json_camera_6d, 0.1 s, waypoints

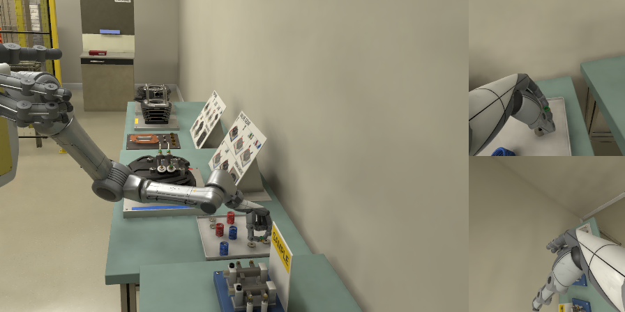R -242 -113 610, 91 -6 42, 34 68 -65, 104, tips 9 -10 133, 25 112 135, 7 113 135, -11 113 131. L 86 269 1447, 16 98 7, -86 18 -48, 2, tips 18 -38 122, 18 -66 124, 7 -47 75, -11 -44 67. Base. Camera 790, 5 -94 -35
{"right": {"position": [-0.242, -0.113, 0.610], "rotation": [0.250, -0.727, -0.640, 0.338, 0.685, -0.646], "gripper": 0.104, "thumb": [0.009, -0.010, 0.133], "index": [0.025, 0.112, 0.135], "middle": [0.007, 0.113, 0.135], "ring": [-0.011, 0.113, 0.131]}, "left": {"position": [0.086, 0.269, 1.447], "rotation": [0.487, -0.015, -0.873, -0.858, 0.177, -0.482], "gripper": 0.002, "thumb": [0.018, -0.038, 0.122], "index": [0.018, -0.066, 0.124], "middle": [0.007, -0.047, 0.075], "ring": [-0.011, -0.044, 0.067]}, "base": [0.000, 0.000, 0.000]}

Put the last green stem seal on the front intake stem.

{"right": {"position": [-0.243, -0.113, 0.610], "rotation": [0.249, -0.727, -0.640, 0.339, 0.684, -0.646], "gripper": 0.104, "thumb": [0.009, -0.010, 0.133], "index": [0.025, 0.112, 0.135], "middle": [0.007, 0.113, 0.135], "ring": [-0.011, 0.113, 0.131]}, "left": {"position": [0.073, 0.242, 1.448], "rotation": [0.490, -0.022, -0.872, -0.858, 0.166, -0.486], "gripper": 0.001, "thumb": [0.017, -0.041, 0.121], "index": [0.019, -0.063, 0.122], "middle": [0.007, -0.047, 0.075], "ring": [-0.011, -0.044, 0.067]}, "base": [0.000, 0.000, 0.000]}
